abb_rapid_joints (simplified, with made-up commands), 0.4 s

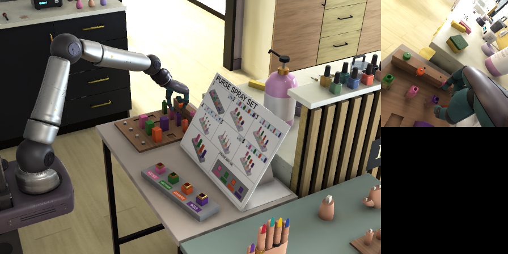R joints -39 39 -26 79 0 31 27, 659 214 99, 0 0 -100, 100 -5 0, 24, tips 15 20 124, 15 73 125, 6 43 74, -10 40 66, -21 39 59. Torso joints 557. Base. Camera -84 -1344 1033, 39 76 -51, 89 -45 1
MoveAbsJ [-39.4,38.5,-25.7,78.8,-0.1,31.5,26.7], v10, fine, tool0;
g_MoveTo 23.7;
Set_thumb [15.0,19.6,124.2];
Set_index [15.0,73.5,125.3];
Set_middle [6.1,43.2,74.0];
Set_ring [-9.8,40.0,66.2];
Set_little [-21.4,38.7,59.3];
Set_torso [557.4];
Set_base [0.0,0.0,0.0];

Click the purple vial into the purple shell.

MoveAbsJ [-39.4,39.0,-25.7,79.5,0.0,30.2,26.8], v10, fine, tool0;
g_MoveTo 18.9;
Set_thumb [15.0,24.6,124.2];
Set_index [15.0,68.5,125.3];
Set_middle [6.0,43.4,74.3];
Set_ring [-9.9,40.1,66.0];
Set_little [-21.1,38.6,59.2];
Set_base [-0.1,0.0,0.0];
